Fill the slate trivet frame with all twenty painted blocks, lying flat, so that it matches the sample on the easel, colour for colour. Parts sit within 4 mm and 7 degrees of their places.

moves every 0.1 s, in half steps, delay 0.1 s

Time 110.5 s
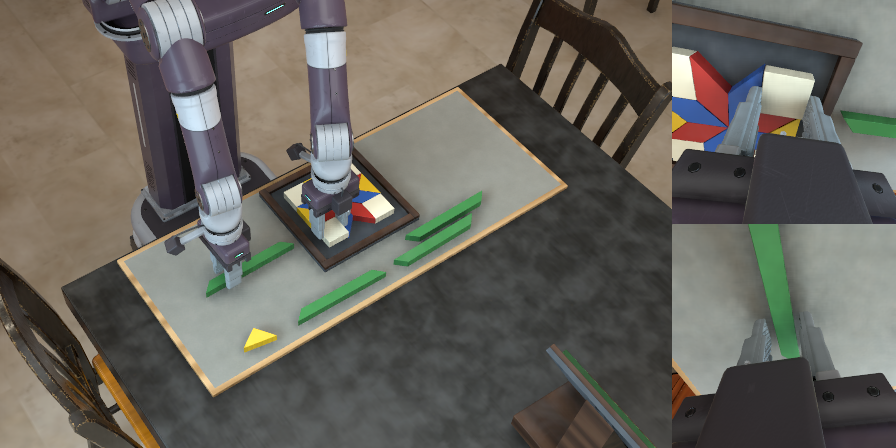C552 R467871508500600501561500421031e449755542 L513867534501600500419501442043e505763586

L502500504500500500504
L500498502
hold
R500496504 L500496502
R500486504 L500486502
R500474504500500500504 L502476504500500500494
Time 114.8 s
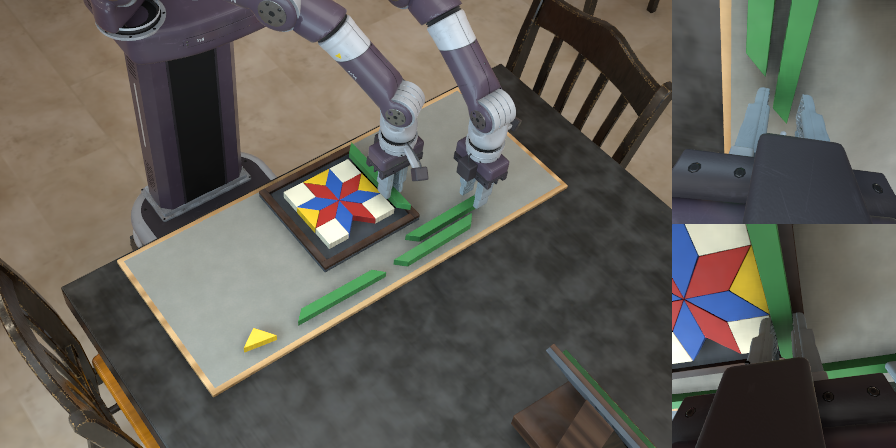C552 R541866557498600502581500559018e489767577 L582867554500600500441500580029e544773600

R492500499 L496504502
R494502499 L496504502
R496502500 L498506502
R498504500 L498506502
R500502498 L498504500
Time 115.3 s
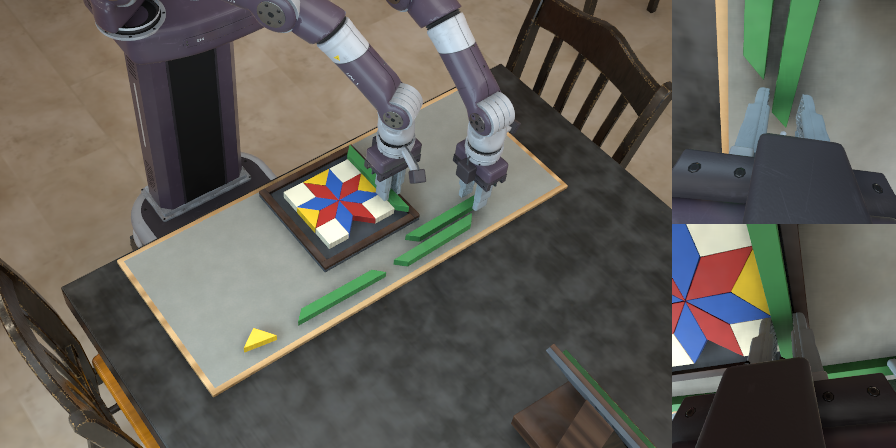C552 R540867556498600502581500559018e489767576 L581868554500600500441500580029e544774600

R500500496 L496504500
R500500498498500498500 L496502502
L498502502
R500500502498500498500 L498500502
R498500502498500498510 L498500502500502500482
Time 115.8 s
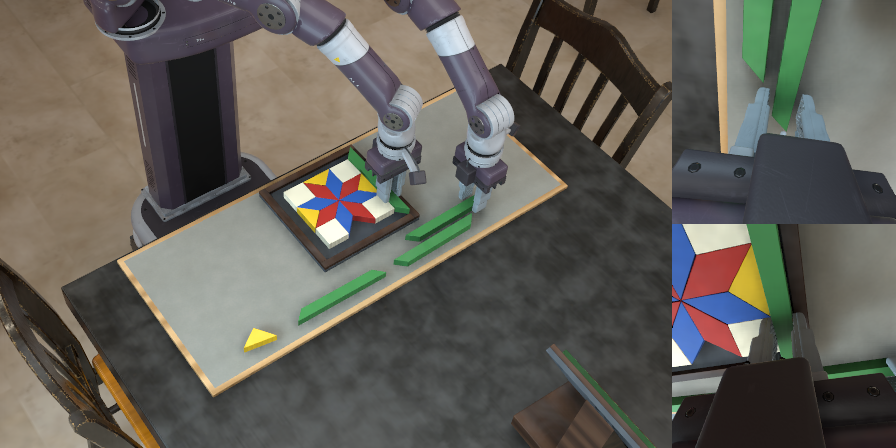C552 R540868556499600501581500559018e489768576 L581870554500600500441500580029e544776600

R498498502498500498504
hold
hold
L498496502
R496488502 L498486502500500500504
R496476500500500500506 L496474502
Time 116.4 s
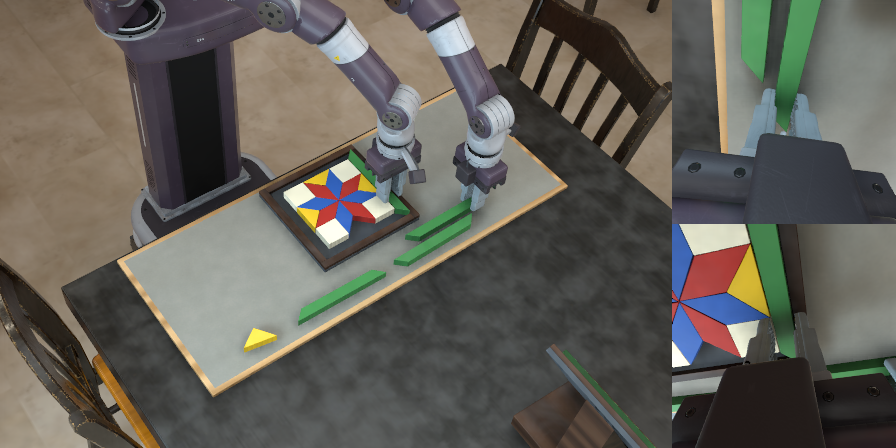C552 R540868556500600500581500559022e489768577 L581870554500600500441500581018e544776600

R489472489500506500500 L490464501500496500500
R478476476500514500506 L482460498500492500500
R463484457500528500500 L456460498500480500500
R451494440498540500506 L426462498500466500500
R433498418498552498500 L398474497500452500500
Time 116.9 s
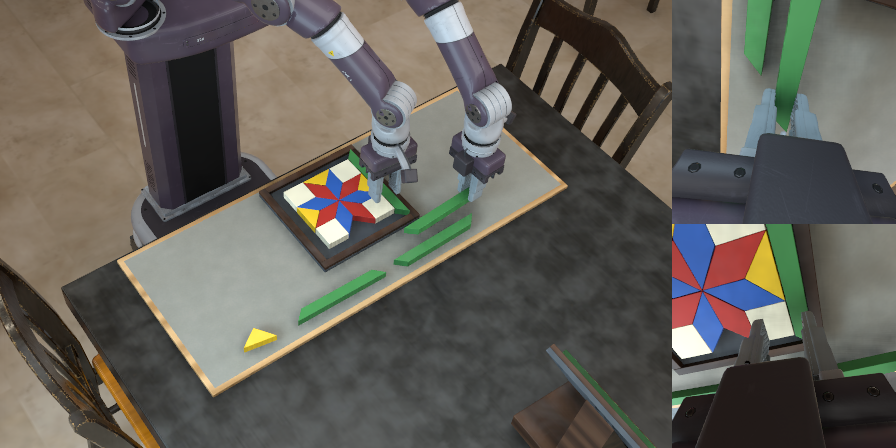C552 R537863551500600500587500550035e487762574 L578862554500600500435500576018e542766600

R422498403498562498500 L380488498500444502500
R416498397498566498500 L370496499502440502500
R416498397498568500500 L370498497502438502500
R418498397498568500500 L370498497500438502500
R418498397496566498500 L372498499500440502500
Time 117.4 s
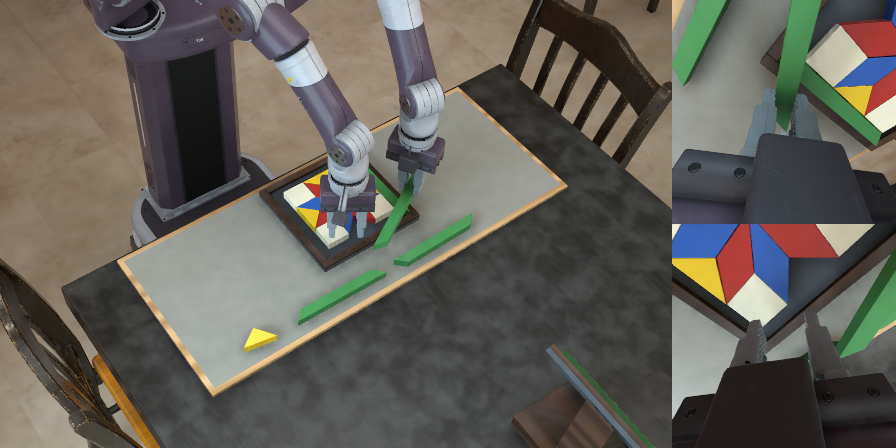C552 R520863529501600499600499503041e476759559 L551859553501600500409501541018e525752597

R416498397496566498500 L370498499500438502500
R418498397496568498500 L372498497500438502500
R418498397498568498500 L372498497502438502500
R418498399498566498500 L374500497500440502500
R425500407498560498500 L384502498500446502500
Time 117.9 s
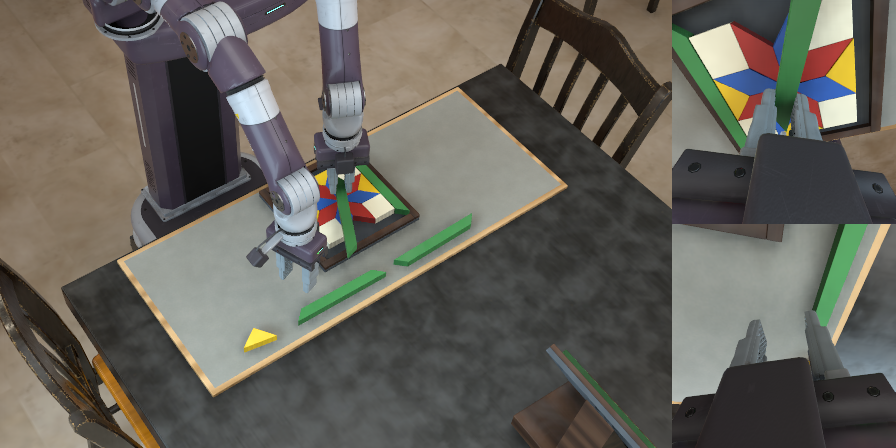C552 R497863498502600497579496439041e463763544 L514859551501600500402501480018e506747594

R436502420496552498500 L400504500500452502500
R453506440496540498500 L424506500500462502500
R467508459498528500500 L448508502500474502500
R484510479498516500500 L472510502500486502500
R495510492 L488512501
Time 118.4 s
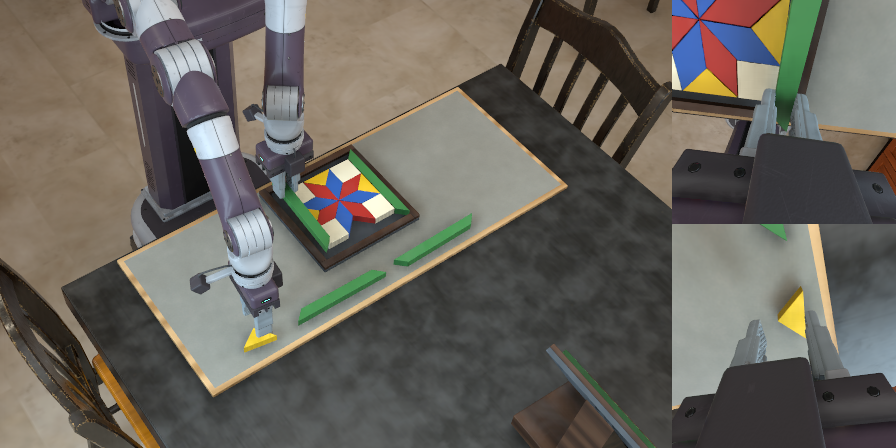C552 R482864479503600496547495412041e453773535 L490860550500600500417500444018e492748593

L496506502
R500500502
L500498502498498500500
R500498504
L500498502
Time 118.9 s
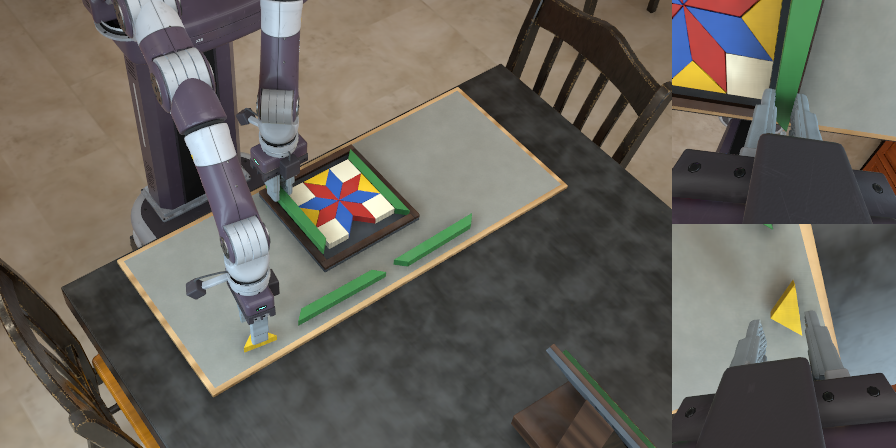C552 R481866477503600495544494411041e452776535 L489862550500600500419500442018e491749592

hold
hold
R502496504 L502498504
R503496506 L504498504
hold
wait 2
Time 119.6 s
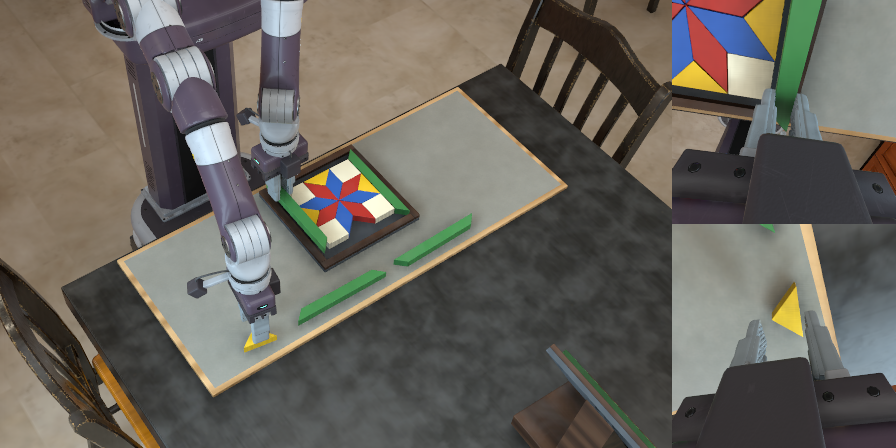C552 R481866477503600495544494411041e453775535 L489862550500600499419499441018e491749592

R500500502500502500500 L502504500
R502504500 L504510498498502500500
R504506500 L506514501496502498500
R504504502 L506512502
R500504504 L504506504
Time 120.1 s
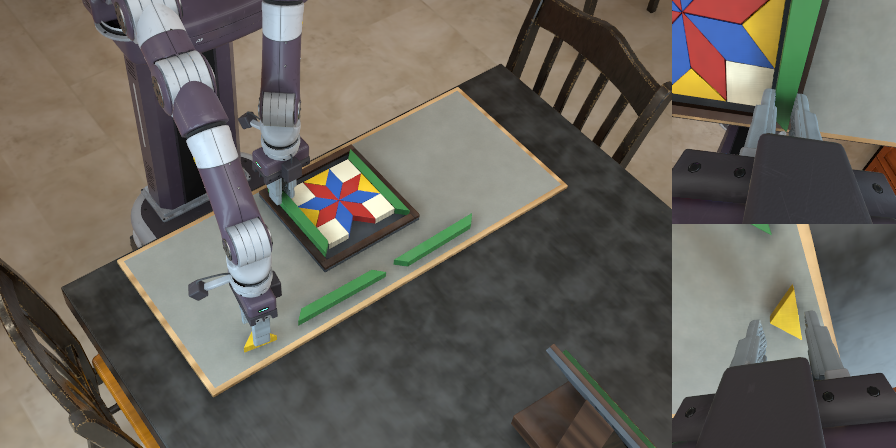C552 R482867477503600495544494410041e453777535 L490865550501600498419500442018e491750592

R500504504 L506502504
R500504502
R500504502 L502500504
R500504502 L500502504
R500506504 L500504504
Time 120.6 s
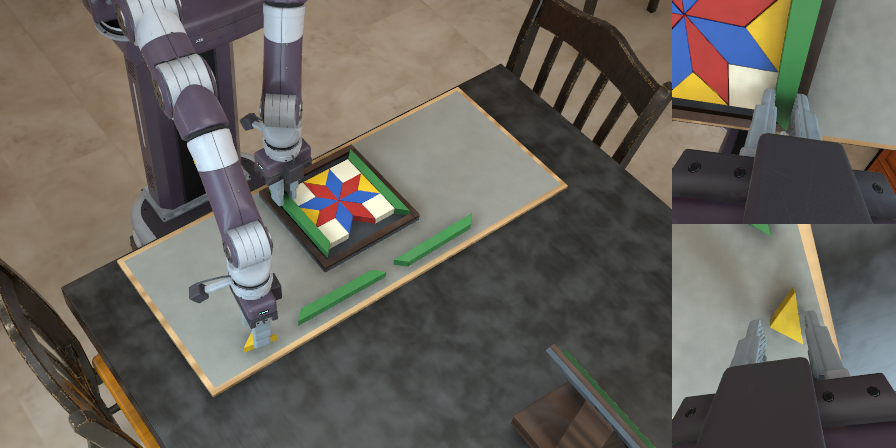C552 R482869477503600495544494410041e453779535 L491866550501600498419499442018e492751592

R500506504 L499502506
R500504504 L498500506
R500502502 L498500506502500502500
R500502502 L500502504
L500502502502500502500
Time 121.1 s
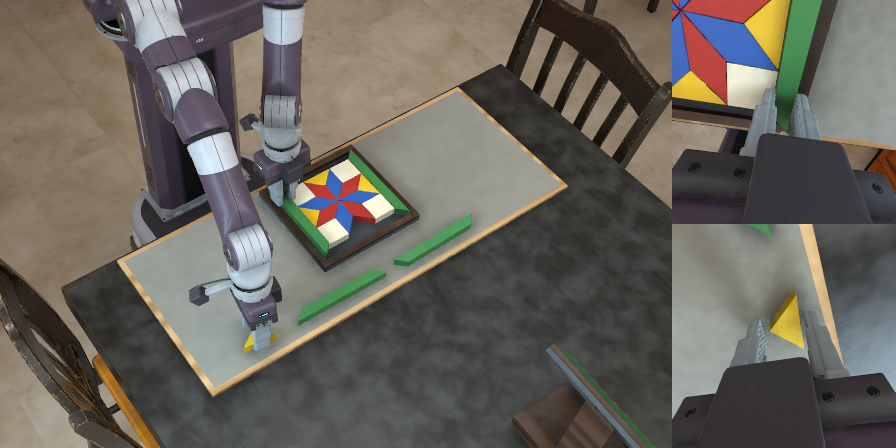C552 R482871477503600495544494410041e453781535 L490867551500600499419499442018e491752591

R500500504500500500482 L500500500502500500510
L500500500502500500504
hold
L500500502
R500494504 L500498502
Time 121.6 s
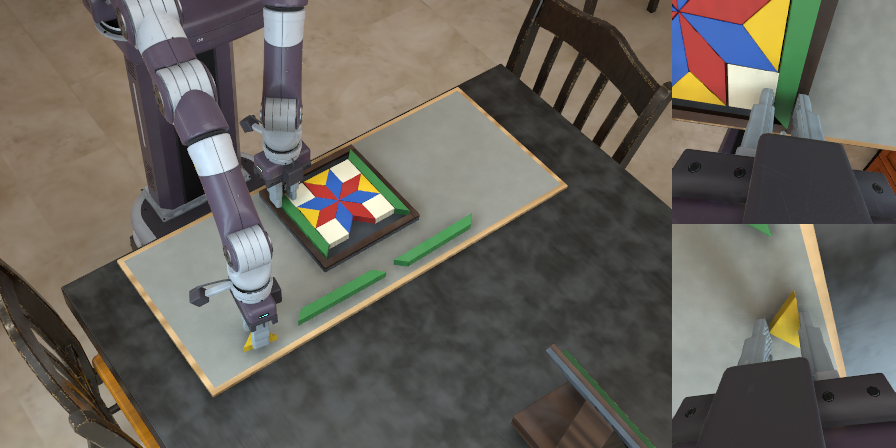C552 R482871477503600495544494410030e453782535 L490867550500600500419500442023e492753591

R500486504 L500488502
R502474504500500500504 L502476502
R503464506 L512472501498506500500
R507460513 L526474500498514500505
R520460530500498500500 L547484496498524500500
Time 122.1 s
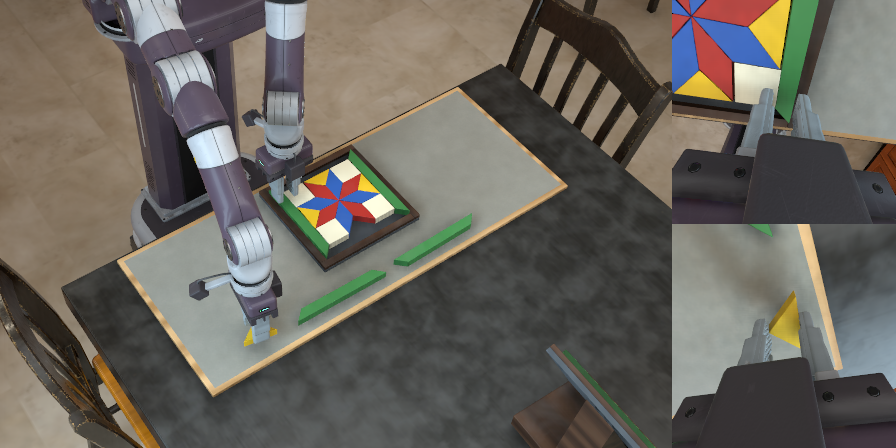C552 R482866477503600495544494410030e453777535 L492863550500600500417500445023e492750592

R534464551500496500500 L565492491498534500500
R548474568500494500500 L587498489498546500500
R557488581502492500500 L601498486498556498500
R563498588502492500500 L610498485498560496500
R563500588502492500500 L612498483496560496503
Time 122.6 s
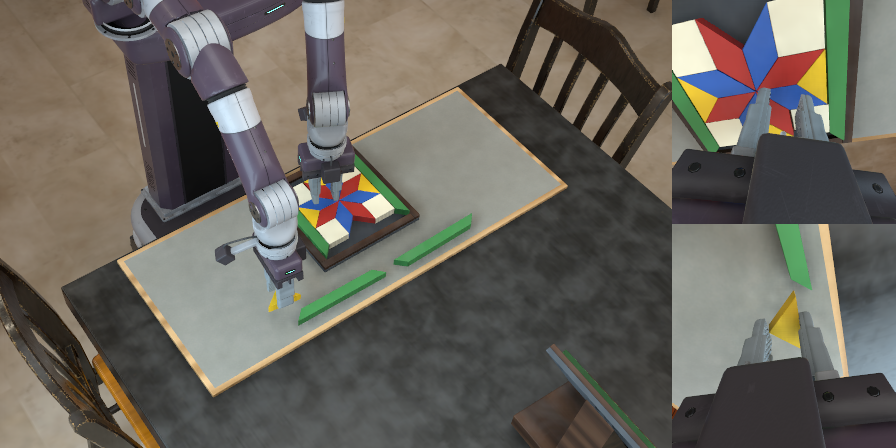C552 R493860493503600495548494412030e459762542 L513862547500600498402500481027e504750592

R561498587502494500500 L612500485496558496500
R561498587500494500500 L610498485496558496500
R561498587500492500500 L610498485498560496500
R561500589502492500500 L612498483499560494500
R561498587502492498500 L612498483497560494500
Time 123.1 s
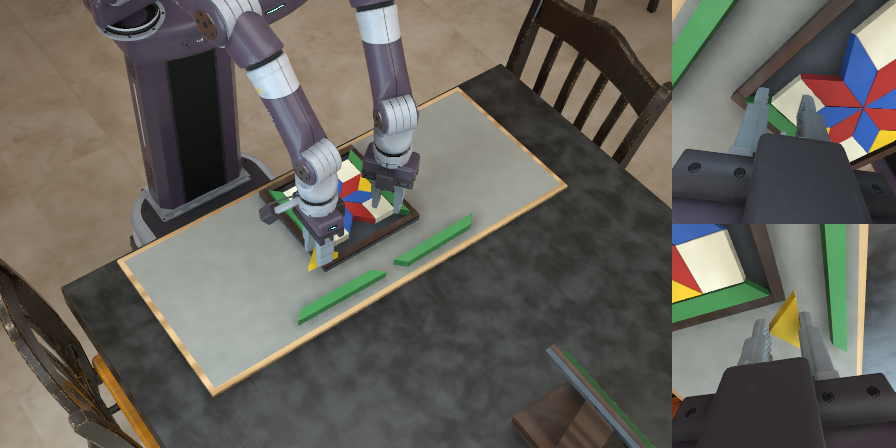C552 R509860516503600495554494416030e469756553 L542862543501600496406502535030e521756593

R561498585502492498500 L610500483497558494500
R554500577502494498500 L599502486499554494500
R546504568502496500500 L585504487499546494500
R536506551500496500500 L563506489498534496500
R525508536 L545508494498524496500
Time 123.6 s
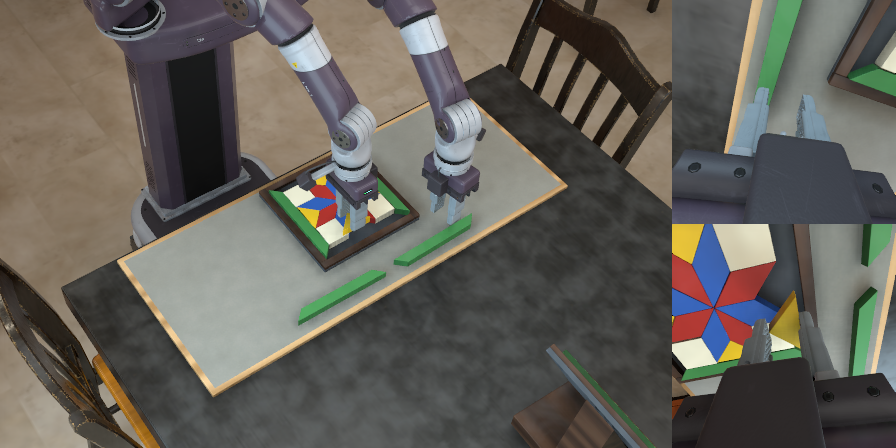C552 R522861534504600496558494418030e478755565 L567862540502600495431505572030e534769594

R512510519500498498500 L524510496498514496500
R503510508 L508510499498506498500
R500506504 L500506500
R498502502
hold
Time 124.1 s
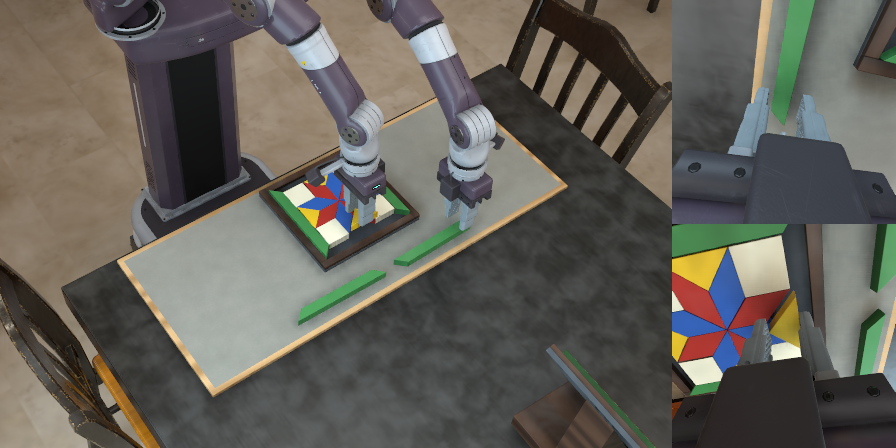C552 R526864539504600496559494419030e481757568 L573865539503600494440507580030e538777595

hold
hold
hold
R498498500 L496496500
R496498498
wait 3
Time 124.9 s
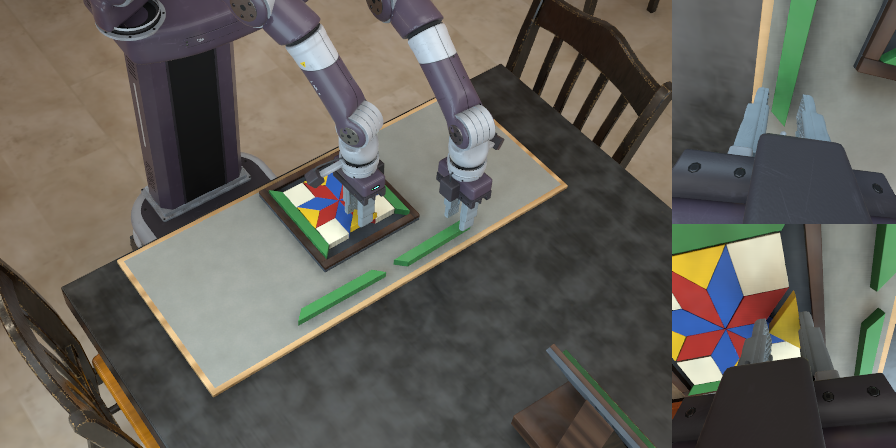C552 R526864539504600496559494419030e481757567 L573865538503600493440507580030e537776595

R500502502 L498504502500502500500
R500508502 L500512502
R500510502 L500516502
R500510500 L500514502
R498508502 L498510502
R496506504 L498510502
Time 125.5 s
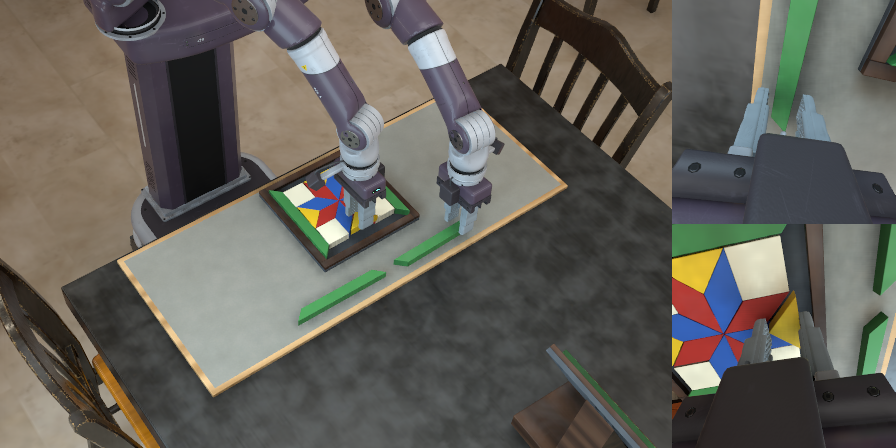C552 R526866539504600496559494419030e481759567 L574868538503600494441507580030e538780595

R496502506 L498506502
R496500506 L498504502
R496500504
L498500502
R498500502
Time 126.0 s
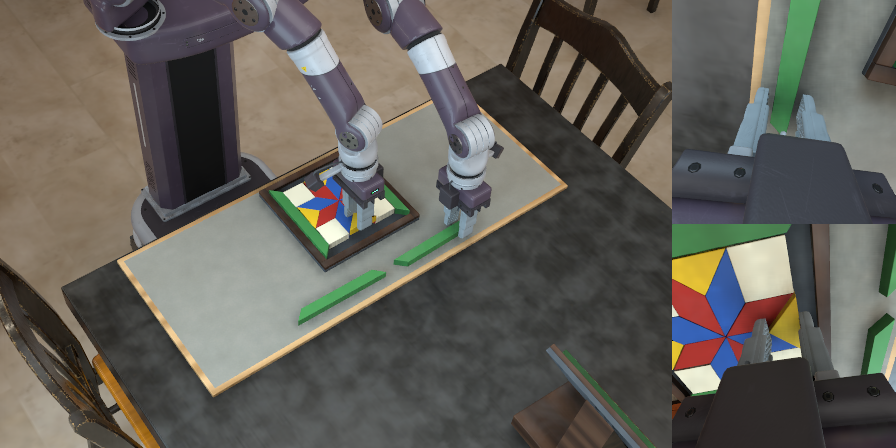C552 R525867540504600496559494419030e481759567 L574870538503600494441507580030e538783595

R498500502500502500510 L498498504500500500481
R498498502500502500504
hold
hold
R498492500 L496490502
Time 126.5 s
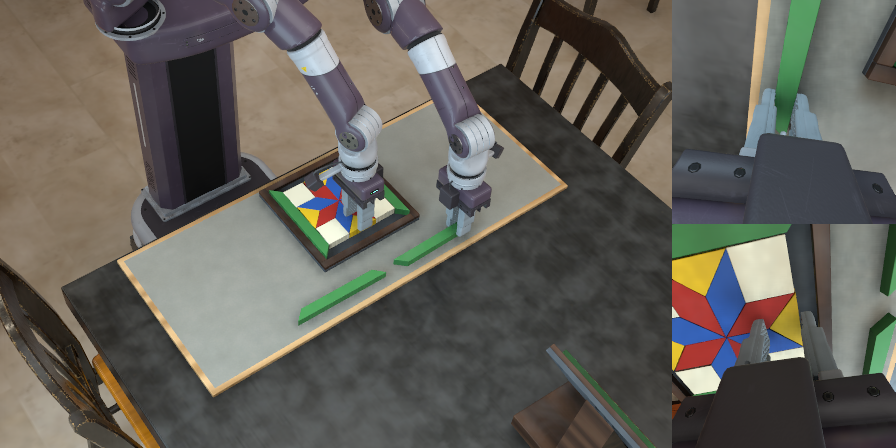C552 R525867540504600496558494419034e481760567 L574870538503600494441507580019e538783595

R498482500 L496480502
R496476496 L498468502500500500504
R491478485 L498462504
R485484467500500500497 L496460504
R476492448 L492460505
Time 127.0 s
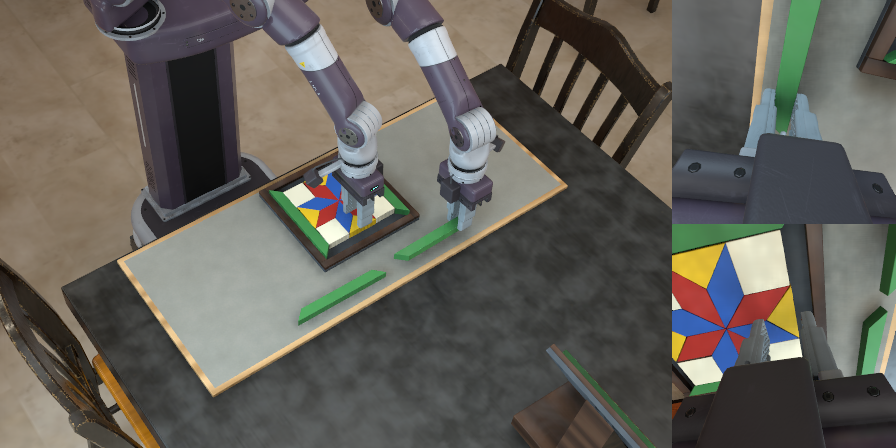C552 R525864539504600496558494419034e480757567 L574866538503600493441507580019e538777595

R470496427 L477468514
R461498408 L455482528
R456498398 L432494544
R455498396 L415496557
R456498400 L406496564
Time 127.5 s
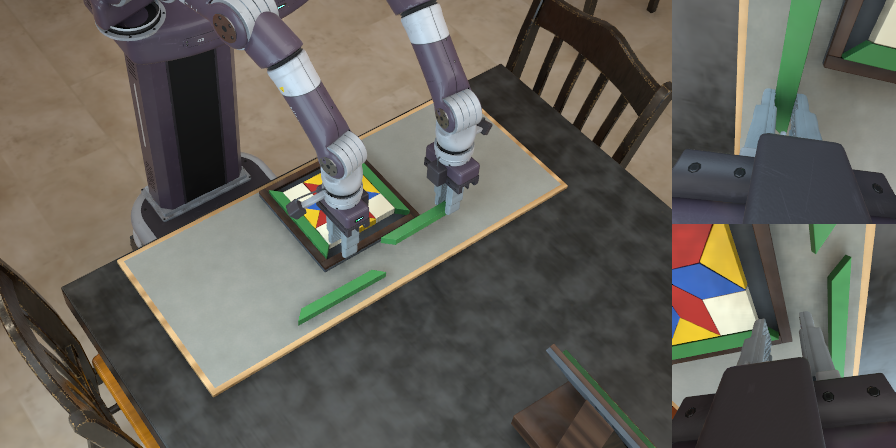C552 R517863518504600496558495419031e474761556 L565859544503600493441508580019e534761596

R461502412498502500500 L404496566502502502500
R470504429 L404498566
R478506448 L404498566
R487508467 L404498564
R491512485 L404498564
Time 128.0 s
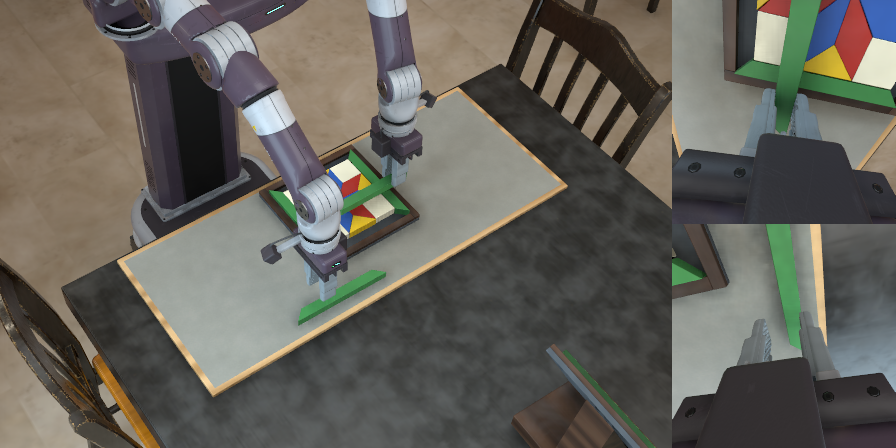C552 R509864496504600496558495419031e468773545 L540859560503600493441508581019e522745601

R496510496 L408500563
L419502557500502502500
L434506545
L451508532
L470510522
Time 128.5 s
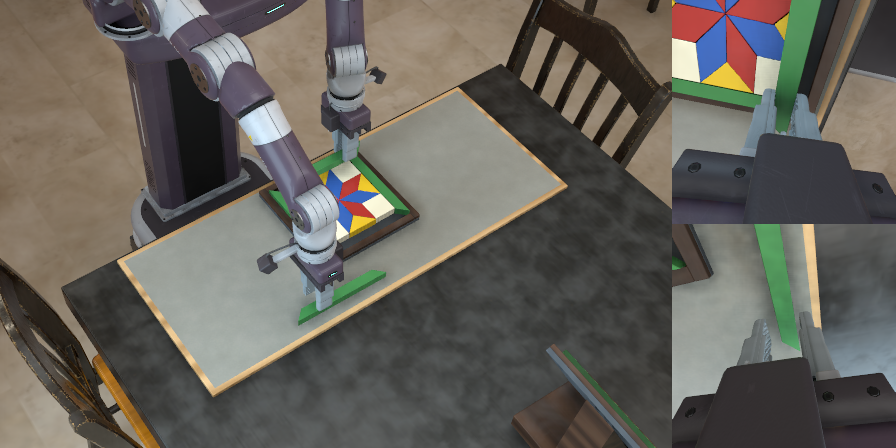C552 R508866494504600496558494419031e467776544 L518860574503600493442508581019e510738604

L485512511
L494510505
hold
L498500502
hold
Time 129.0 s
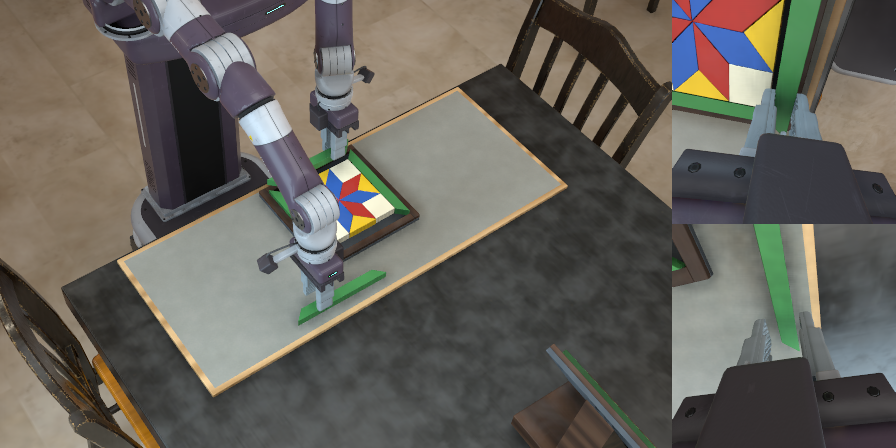C552 R508866494504600496558494419031e467776544 L514862577502600493442507581019e507739604

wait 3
R500498504 L502498500
hold
L500500502
R500496502
hold
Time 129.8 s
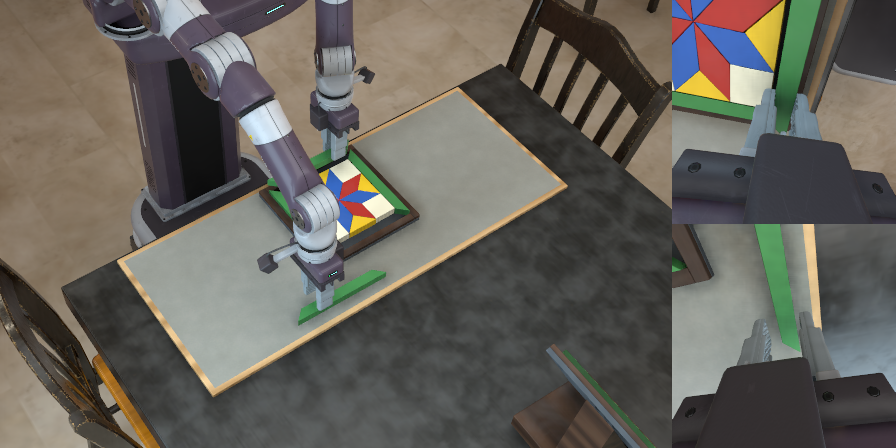C552 R508866494504600496558494419031e467776544 L514863577502600493442507581019e508739603

R500498502
R502502502 L502502502504500502500
R504504502 L502508500506500504500
R502504500 L500512498503500506500
R500504500 L500510498
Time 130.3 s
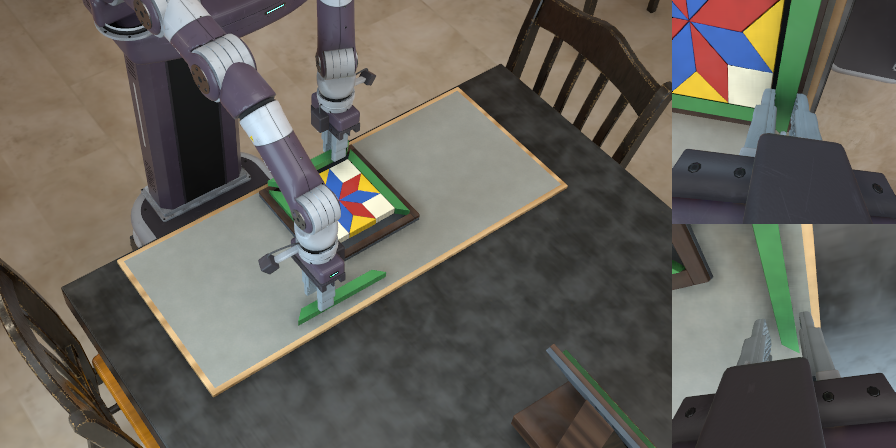C552 R509867494504600496558494419031e467777544 L514863577501600495442505581019e508740602

R500504502 L502506498
R500504504 L502502496
R500504504 L502500498
R498506502 L502500500
R498506502 L500504500
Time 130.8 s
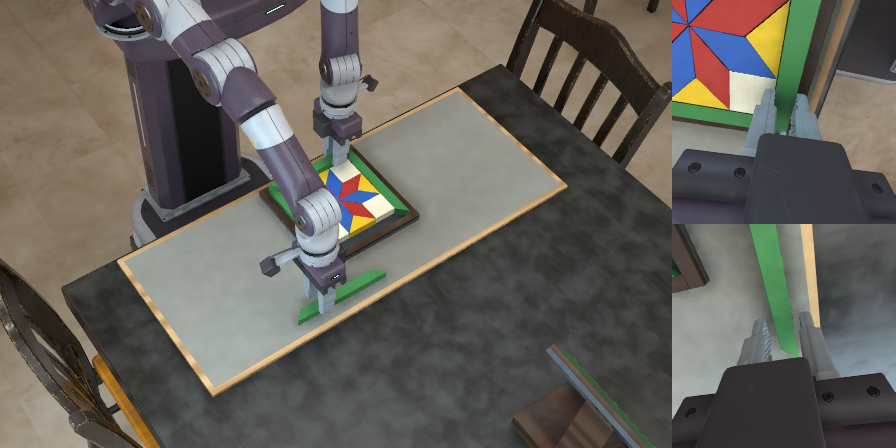C552 R509868494504600496558494419031e467779544 L515866576499600496442503581019e509742601

R500504502 L500504502
R500504502 L502502504
R498506504 L504500504
R498504504 L502500504500500498500
R500502502 L500500502500500496500
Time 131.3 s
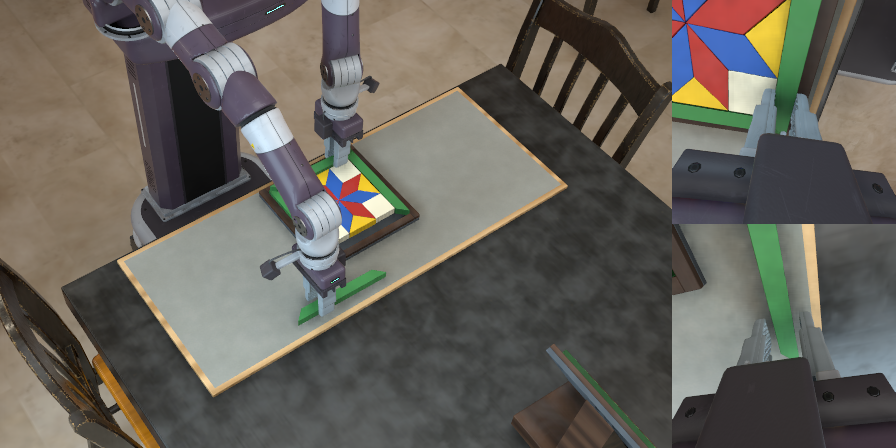C552 R509870494504600496558494419031e467782544 L515867576499600496442503581019e510743601

R500500502 L500502502
R500498502500502500480 L498502502502500498510
L498500502502500500504
hold
hold
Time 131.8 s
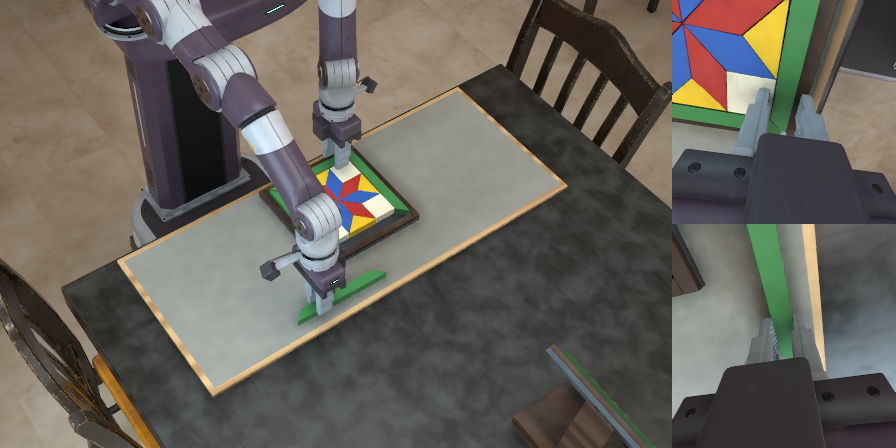C552 R509871494504600496557494418018e467783544 L515867576501600497442503581022e509744600

L500496502
R498486504 L500488502
R498474504500500500504 L502476502498500500524
R499464506 L509466507498496500500
R501462510 L519462512500492500540
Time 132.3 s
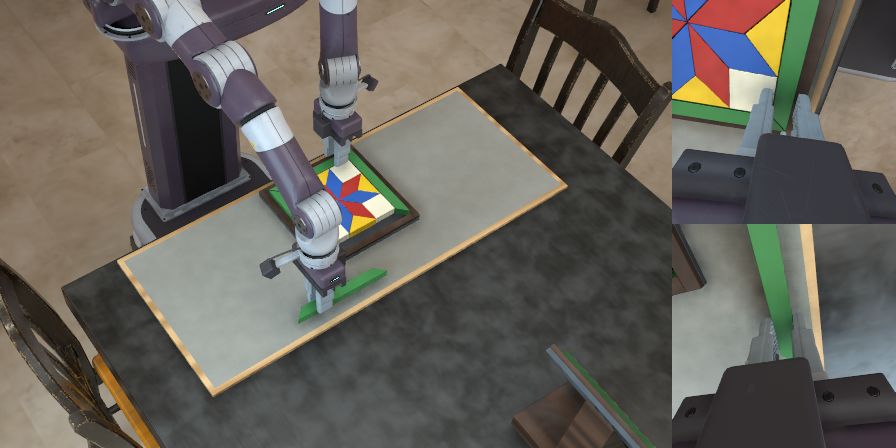C552 R509869494504600496557494418018e467780544 L515865576500600497442503581023e509742601

R508460525500498500500 L537458517502486500523
R513464539 L554450525502478500531
R518476554 L573430534502470500500
R521490562 L587416541502464500500
R523496566502498500500 L593428544502462500500
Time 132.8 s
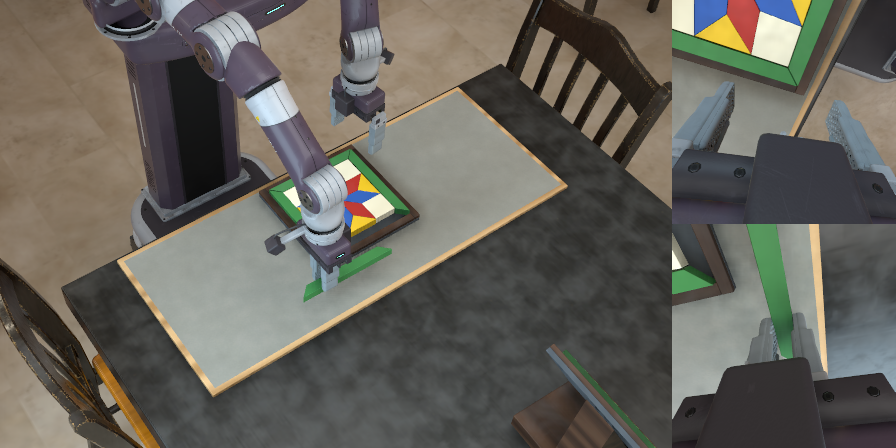C552 R511861501504600495558494419018e469767548 L527852581500600497429502571093e515731610

R522498568 L593452544504462500500
R523498566 L595476542504462500500
R523498564 L593492542504462500500
R521500558 L585500539502466498500
R516504551502498498500 L571504534502470498500
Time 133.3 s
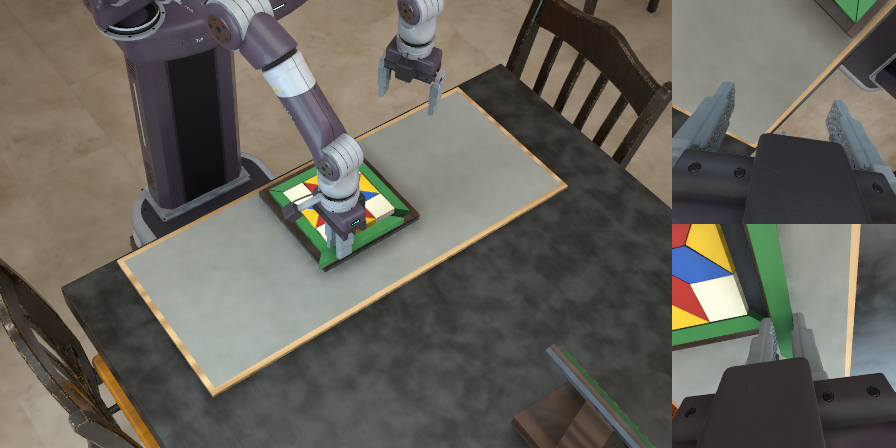C552 R517860518504600496558494419018e474759556 L552841593499600499410500543093e527724622

R511506541 L554506527502478498500
R508508527 L539510517502484498500
R503510514500500500500 L521512510
R499510506 L508512505500496498500
R498506502
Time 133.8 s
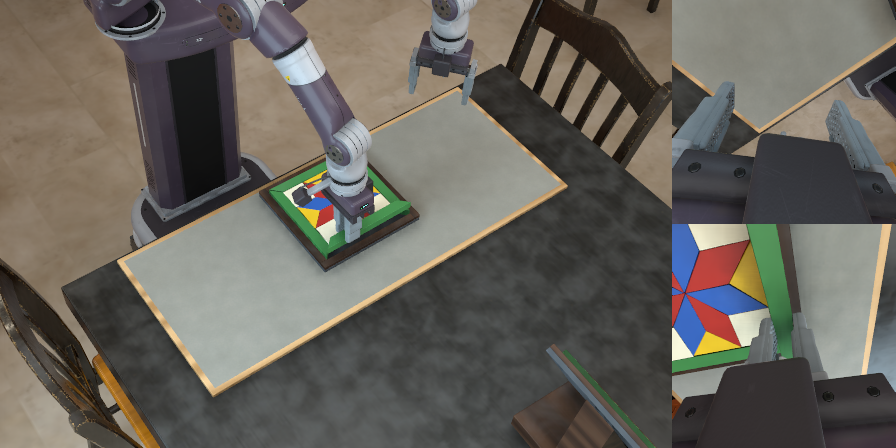C552 R521862527505600497559495419018e477758561 L565843599499600500403500526093e535728625

hold
R498498502
hold
hold
hold
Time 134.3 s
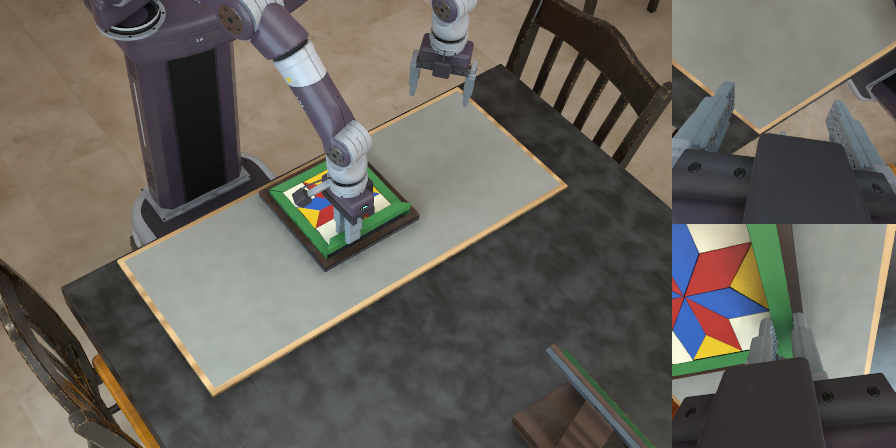C552 R521864528505600496559494419018e477759561 L565844599500600500403500525093e536728625

R498498500
R496498500 L496498500
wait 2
R498498500
hold
R500498500
R502500500
R502506500500500498500
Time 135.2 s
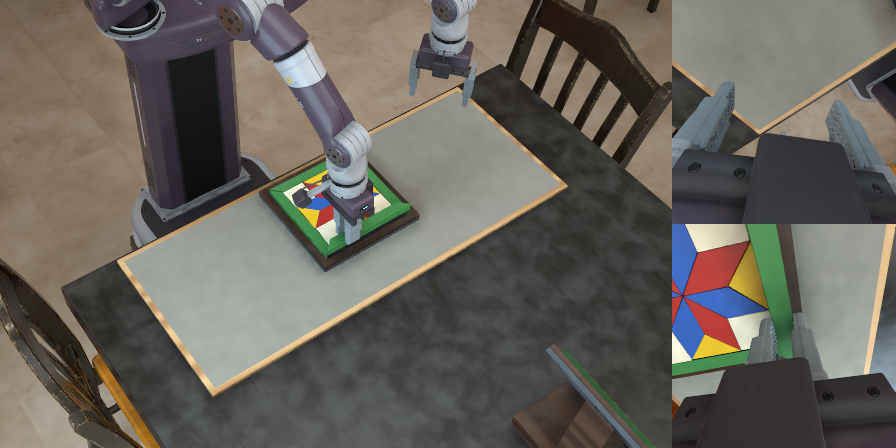C552 R521864528504600496559494419018e477759561 L565844599500600500403500525093e536728625

R502510500500500496500
R498510504
R495506508
R493502507
R496502504
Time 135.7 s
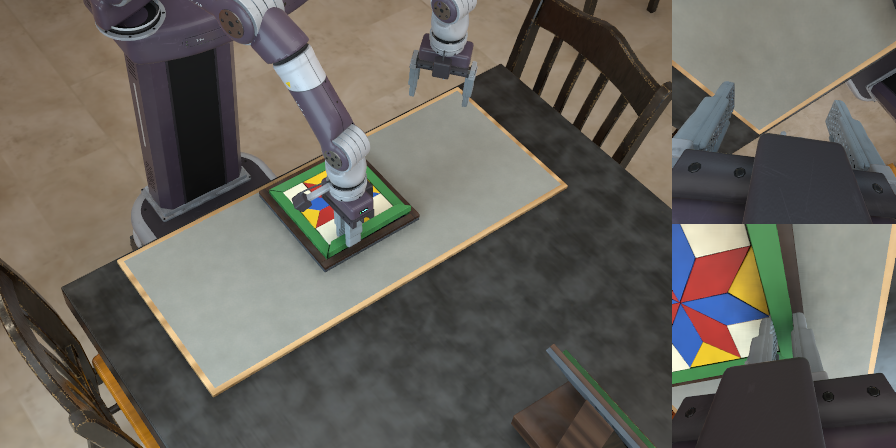C552 R521866528506600497559494419018e477761560 L565844599500600500403500525093e536728625

R496504502
R498504502
R496502500
R494500499
R494500499
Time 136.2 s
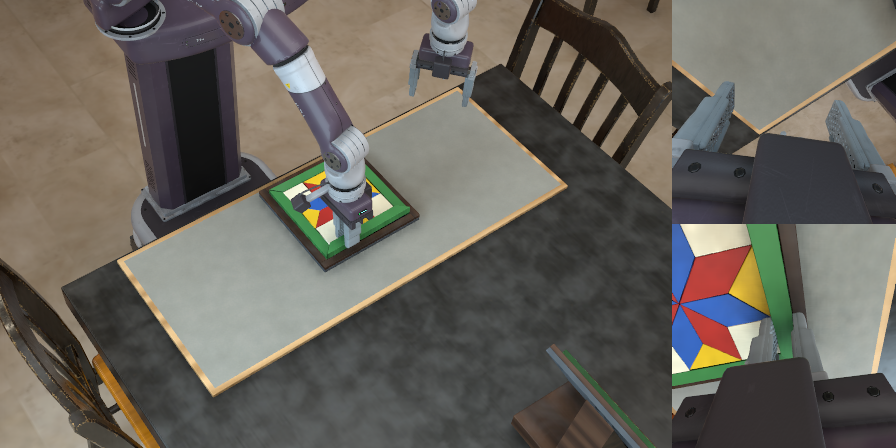C552 R521867528506600497559494419018e477761560 L565844599500600500403500525093e536728625

R496500500498500502500
R496500500498500504500
R498498500
R500498500498500502510
R500498500498500500504
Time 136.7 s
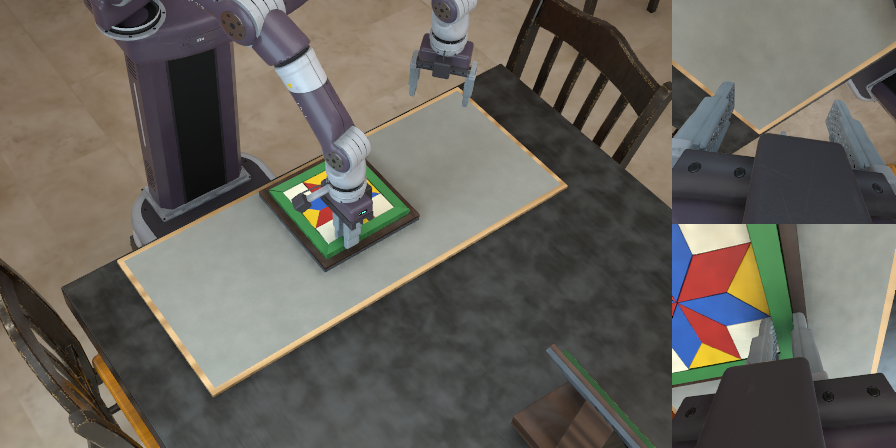C552 R520868528504600496559494419018e478762561 L565844599500600500403500525093e536728625

hold
hold
R498492502
R498482502
R496470504500502500524
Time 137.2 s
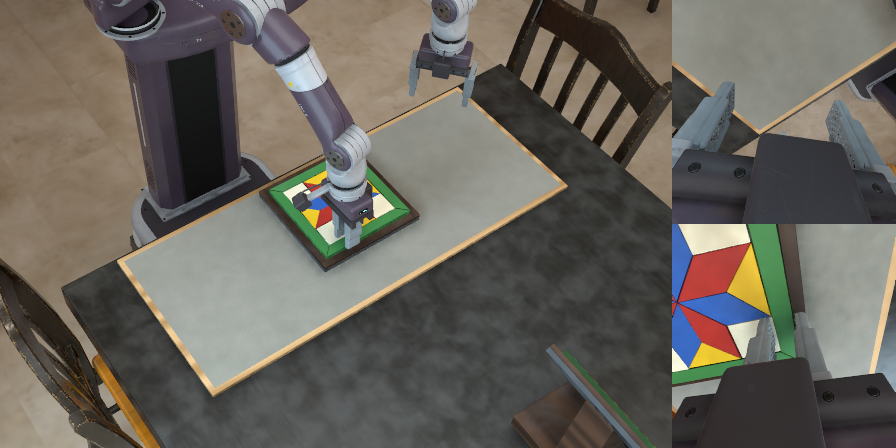C552 R520867528504600495559493420022e478761561 L565844599500600500403500525093e536728625

R489464509502508500500
R482458519502516500540
R475454530502524500500
R466440543504532500523
R457420555506540502500
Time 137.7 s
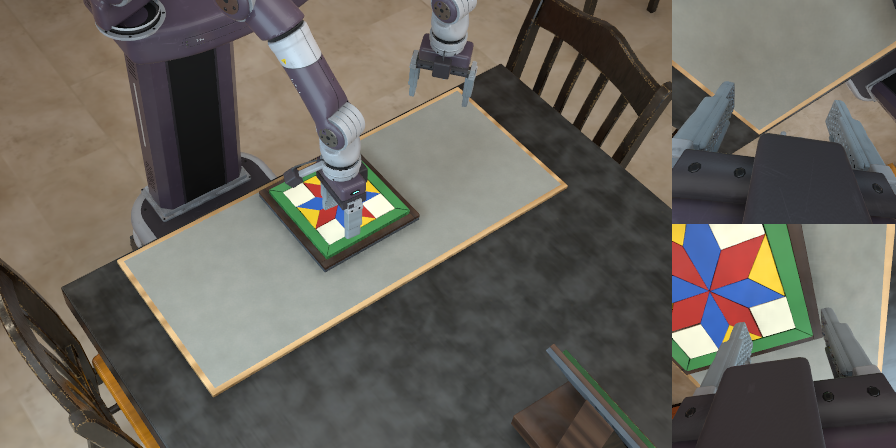C552 R517858532504600495550494414071e475751563 L565844599500600500403500525093e536728625

R451396560506544502500
R449374560506546502500
R451394558506544502500
R457446553506540504500
R464492541506532504500
